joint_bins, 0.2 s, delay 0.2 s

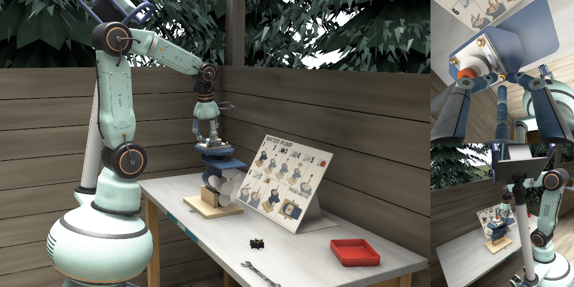R joints -6 -21 124 5 58 155, 300 54 1008, 13 11 -98, -87 -46 -17, 19, tips 0 -18 147, 15 9 147, -15 9 147. Torso joints 141. Base. Camera -430 -1376 1313, 46 87 -20, 88 -47 0

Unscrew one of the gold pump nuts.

127 129 128 126 128 130 35 128 128 128 128 128 128 128 128 128 128 128 128 128
